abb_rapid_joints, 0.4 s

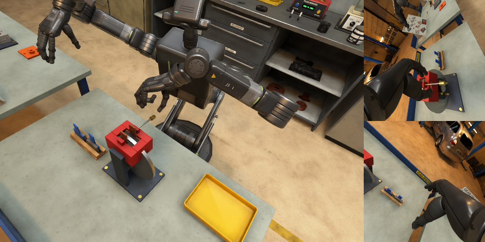R joints 148 59 -89 98 -84 98 -140, 475 -300 393, 0 0 -100, 100 0 0, 96, tips 15 -12 123, 21 106 124, 4 106 125, -13 107 122, -28 104 102. L joints 128 43 -77 110 107 -67 -4, 461 59 322, 27 -3 -96, -28 95 -11, 41, tips 15 -17 124, 23 -72 125, 6 -74 125, -10 -40 66, -21 -39 59. Torso joints 149. Base. Camera 882 351 828, -62 -25 -74, -48 87 10
T_ROB_R: MoveAbsJ [148.2,58.7,-88.9,98.4,-84.2,97.8,-139.8], vmax, fine, tool0;
T_ROB_R: g_MoveTo 96.0;
T_ROB_R: Set_thumb [14.9,-12.0,123.1];
T_ROB_R: Set_index [21.1,105.6,124.2];
T_ROB_R: Set_middle [3.9,106.3,125.3];
T_ROB_R: Set_ring [-12.6,106.7,121.6];
T_ROB_R: Set_little [-28.2,104.3,102.2];
T_ROB_L: MoveAbsJ [127.9,43.3,-77.5,109.6,106.7,-66.9,-3.7], vmax, fine, tool0;
T_ROB_L: g_MoveTo 40.8;
T_ROB_L: Set_thumb [14.7,-17.5,124.3];
T_ROB_L: Set_index [23.4,-72.1,125.4];
T_ROB_L: Set_middle [6.4,-74.4,125.4];
T_ROB_L: Set_ring [-9.7,-40.4,65.8];
T_ROB_L: Set_little [-21.0,-38.7,59.4];
Set_torso [149.3];
Set_base [0.0,0.0,0.0];

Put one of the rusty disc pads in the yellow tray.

T_ROB_R: MoveAbsJ [148.2,58.7,-88.8,98.4,-84.1,97.9,-139.8], vmax, fine, tool0;
T_ROB_L: MoveAbsJ [132.1,39.5,-81.7,106.5,99.6,-69.1,15.3], vmax, fine, tool0;
T_ROB_L: g_MoveTo 17.6;
T_ROB_L: Set_thumb [14.7,-28.3,123.9];
T_ROB_L: Set_index [23.4,-61.6,125.5];
T_ROB_L: Set_middle [6.4,-63.0,125.4];
T_ROB_L: Set_ring [-9.8,-40.5,66.0];
T_ROB_L: Set_little [-20.7,-38.7,59.4];
